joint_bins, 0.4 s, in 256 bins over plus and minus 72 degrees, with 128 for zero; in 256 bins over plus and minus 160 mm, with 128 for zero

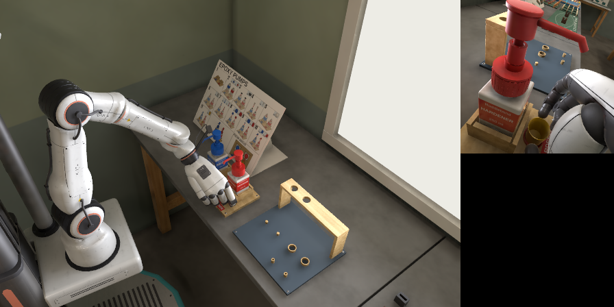R joints -18 5 134 -74 58 134, 527 -7 850, 30 2 -95, 14 -99 2, 30, tips 23 31 157, 23 102 158, 9 63 97, -14 57 86, -31 56 79. Torso joints 434. Base. Camera 125 -864 1942, 33 66 -68, 89 -45 -1

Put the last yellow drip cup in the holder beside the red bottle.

128 125 129 129 129 126 56 128 128 128 128 128 128 128 127 133 128 127 130 128 128 130 128 128 128 128
